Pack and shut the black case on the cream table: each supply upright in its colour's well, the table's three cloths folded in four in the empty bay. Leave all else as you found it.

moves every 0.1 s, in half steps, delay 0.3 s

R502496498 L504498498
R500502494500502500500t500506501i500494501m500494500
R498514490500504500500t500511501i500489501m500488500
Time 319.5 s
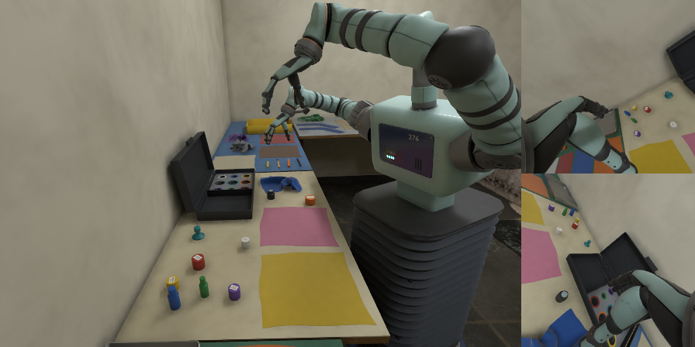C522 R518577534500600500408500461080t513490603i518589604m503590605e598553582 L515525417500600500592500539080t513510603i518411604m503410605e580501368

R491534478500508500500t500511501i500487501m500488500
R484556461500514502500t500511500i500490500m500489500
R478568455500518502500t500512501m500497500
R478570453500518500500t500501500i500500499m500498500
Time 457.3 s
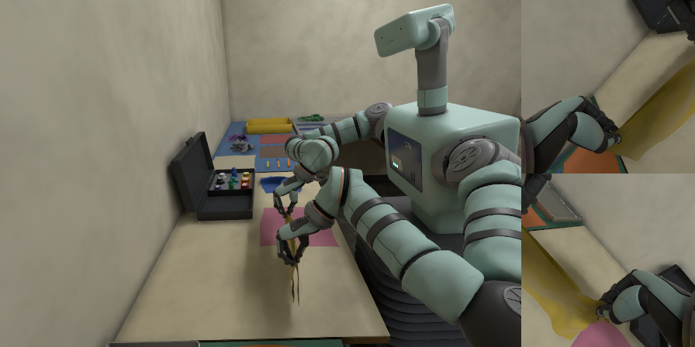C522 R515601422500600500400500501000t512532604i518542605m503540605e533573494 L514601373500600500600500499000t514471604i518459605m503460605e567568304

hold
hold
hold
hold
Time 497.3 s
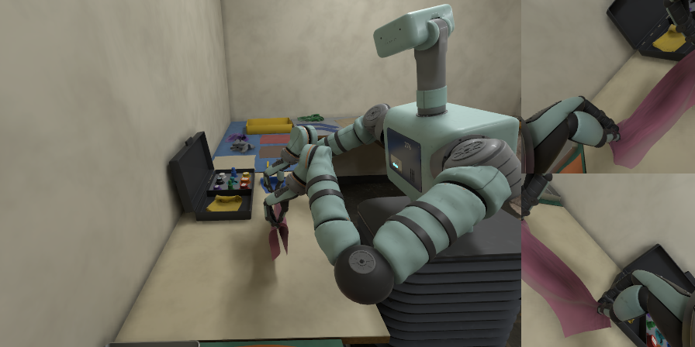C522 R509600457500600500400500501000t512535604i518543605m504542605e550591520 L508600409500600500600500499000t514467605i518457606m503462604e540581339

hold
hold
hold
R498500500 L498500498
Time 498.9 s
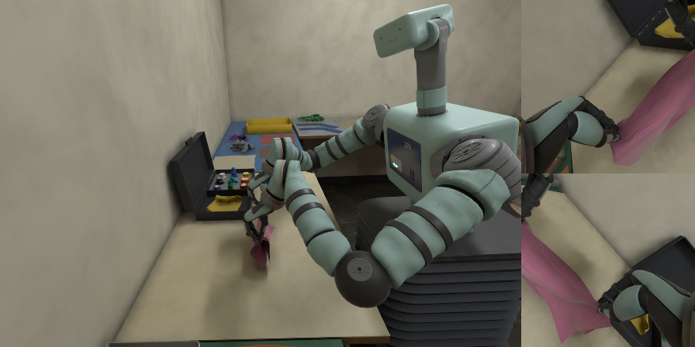C522 R495612457510599500401510501000t512535604i518543605m504542605e550595515 L494612409511599500599489499000t514467605i518457606m503462604e542587343

R468526501500500494500 L468524499500500496500
R468526501500500494500 L468524499500500496500
R468524501500500496500 L468526501500500494500
R468524501500500496500 L468526501500500494500
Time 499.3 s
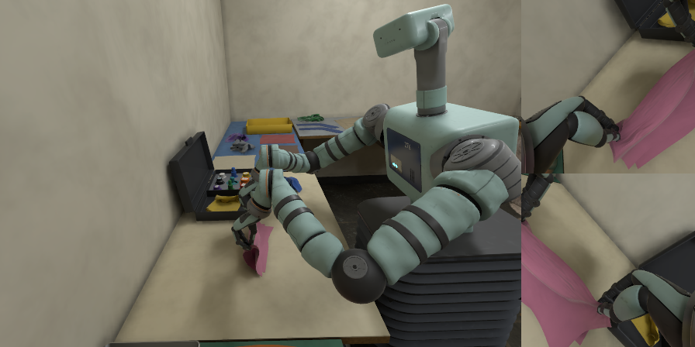C522 R488618457515599500401515501000t512535604i518543605m504542605e549595512 L487618410516599500599484499000t514467605i518457606m503462604e541588347

R468526501500500494500 L468524499500500496500
R468524501500500494500 L466524499500500496500
R468522501500500496500 L466522499500500496500
R468520501500500496500 L470518501500500496500
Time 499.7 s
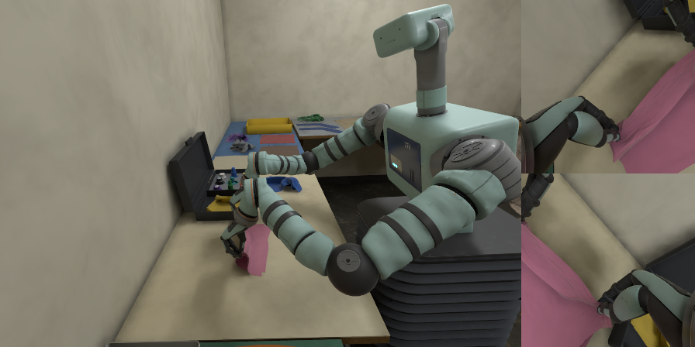C522 R480624457520598500402520501000t512535604i518543605m504542605e547594508 L480625410521598500598479499000t514467605i518457606m503462604e540588351

R474516501500500496500 L474514501500500496500
R482508501 L482510499
R490504502500500500500 L490504500
L496498500500500500500
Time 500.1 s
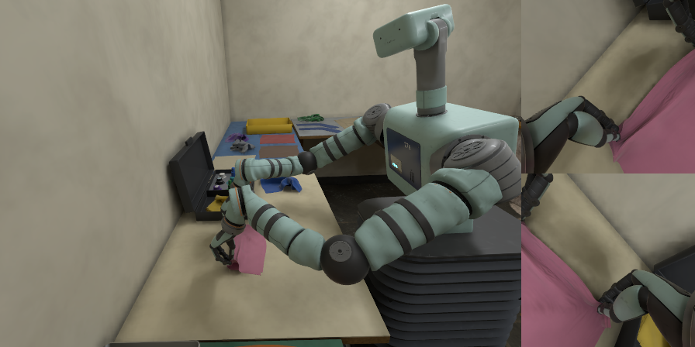C522 R473630457525597500403525501000t513535604i518543605m504542605e543592503 L472630410525597500597475499000t514467605i518457606m503462604e538587357

hold
hold
hold
Rt506533479i497476486m501489493 Lt505462476i497525485m501509493
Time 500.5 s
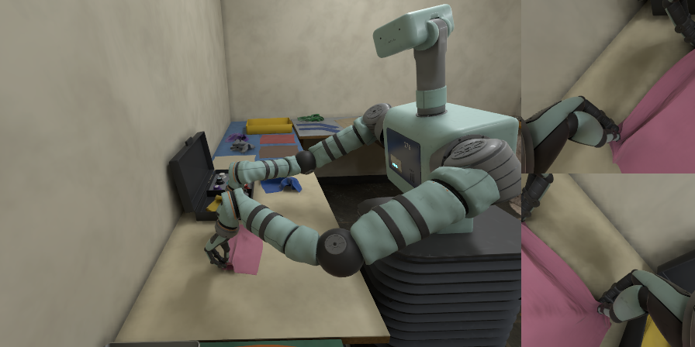C522 R470632457526597500403526501000t512535604i518543605m504542605e542591500 L469632410526597500597474499000t514467605i518457606m503462604e537586360

Rt503517491i499490494m500499497 Lt502480490i499510494m500498498
Rt501495499i500507499m500510500 Lt500503498i500492500m500486501
Rt500487501i499513500m501514501 Lt499512500i499487500m500483502
Rt500484502i499513500m501514502 Lt498515500i499487499m500484501
Rt500488502m500507501 Lt499511501i499492500m500492501
Rt500496500i500503500 Lt500504500
